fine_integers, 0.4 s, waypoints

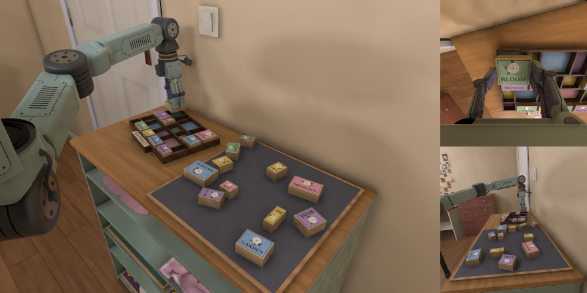R 874 206 76, 3 -2 -100, -45 -89 1, 63. Base. Camera 107 -429 494, 73 42 -53, 50 -87 0
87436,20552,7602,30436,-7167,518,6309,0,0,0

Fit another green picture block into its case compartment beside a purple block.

87585,20598,7230,30557,-7089,536,5323,-13,-4,0
